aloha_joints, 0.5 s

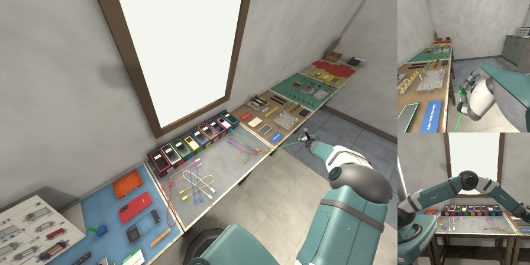R joints -15 61 69 -6 57, 822 243 156, 33 61 -72, 89 -45 2, 4, tips 12 33 106, 20 59 106, 6 45 63. Torso joints 698. Base. Head 52 50. Camera -13 234 825, 40 51 -77, 79 -62 0
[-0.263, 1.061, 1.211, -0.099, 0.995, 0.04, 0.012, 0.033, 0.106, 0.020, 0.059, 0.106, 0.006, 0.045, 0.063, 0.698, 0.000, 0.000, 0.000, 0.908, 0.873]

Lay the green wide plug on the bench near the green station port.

[-0.235, 1.229, 0.683, 0.251, 0.993, 0.00, 0.016, 0.049, 0.098, 0.022, 0.042, 0.095, 0.007, 0.045, 0.063, 0.698, 0.000, 0.000, 0.000, 0.908, 0.873]
